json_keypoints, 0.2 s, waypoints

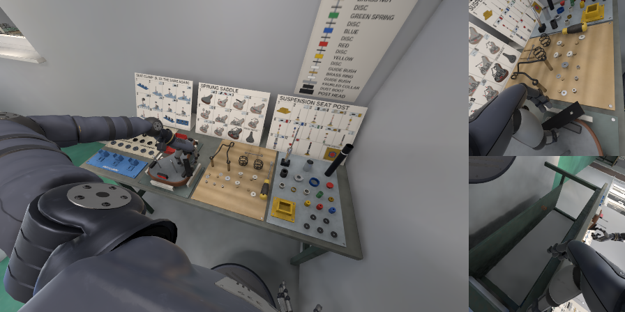R 229 -164 702, 95 -2 -30, -5 98 -22, 96, tips 15 -12 123, 21 106 124, 4 106 125, -13 107 122, -28 104 102. L 392 466 880, -18 -1 -98, -80 58 14, 38, tips 15 -20 124, 24 -73 126, 6 -73 125, -10 -40 66, -21 -39 60. Head 32 49. Camera 117 41 1448, 56 35 -75, 52 -85 0
{"right": {"points": [114.7, -161.1, 738.1, 232.0, -220.1, 714.9, 226.5, -107.0, 689.8], "thumb": [15.0, -12.1, 123.1], "index": [21.1, 105.7, 124.2], "middle": [4.0, 106.3, 125.3], "ring": [-12.5, 106.7, 121.6], "little": [-28.1, 104.4, 102.2]}, "left": {"points": [414.0, 467.5, 998.2, 368.7, 482.8, 884.4, 415.4, 449.3, 876.1], "thumb": [15.3, -20.3, 124.4], "index": [24.1, -73.5, 125.8], "middle": [6.4, -73.2, 125.3], "ring": [-10.1, -39.8, 65.8], "little": [-21.3, -38.7, 59.7]}, "head": [0.551, 0.849]}

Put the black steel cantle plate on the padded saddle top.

{"right": {"points": [114.8, -161.3, 737.9, 232.1, -220.3, 714.8, 226.7, -107.2, 689.6], "thumb": [14.9, -12.0, 123.1], "ring": [-12.6, 106.7, 121.6]}, "left": {"points": [411.8, 468.6, 991.6, 366.8, 483.1, 877.5, 413.3, 450.1, 869.6], "thumb": [15.3, -20.4, 124.4], "index": [24.0, -73.7, 125.8], "middle": [6.4, -73.0, 125.2], "ring": [-10.2, -39.7, 65.9], "little": [-21.0, -38.7, 59.7]}}
